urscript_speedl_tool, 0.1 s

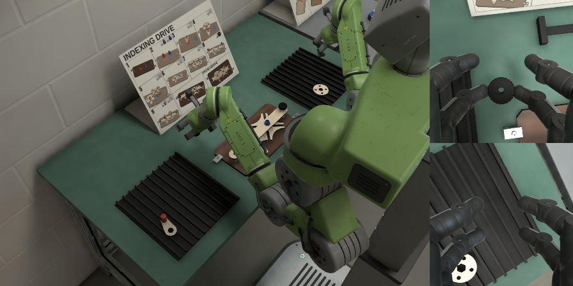R 409 991 1257, 2 90 43, 92 -18 34, 33, tips 18 -25 147, 18 24 147, -18 27 146, -18 -26 146. L -72 1015 889, -33 86 40, 76 -1 65, 44, tips 19 30 147, 18 -30 147, -18 -20 146, -18 20 146. Base. Camera 1114, 0 78 63, 100 0 0

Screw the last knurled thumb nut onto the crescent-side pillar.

speedl(in_tool([-0.013, 0.016, -0.009, 0.02, 0.02, 0.01]), a=5) # right
rq_move(189) # right
set_thumb([0.000, 0.000, 0.000]) # right
set_index([0.000, 0.000, 0.000]) # right
set_middle([0.000, 0.000, 0.000]) # right
set_ring([0.000, 0.000, 0.000]) # right
speedl(in_tool([-0.010, 0.009, -0.020, 0.01, 0.03, 0.01]), a=5) # left
rq_move(166) # left
set_thumb([0.000, 0.000, 0.000]) # left
set_index([0.000, 0.000, 0.000]) # left
set_middle([0.000, 0.000, 0.000]) # left
set_ring([0.000, 0.000, 0.000]) # left
set_base([-0.231, -0.080, 0.00])
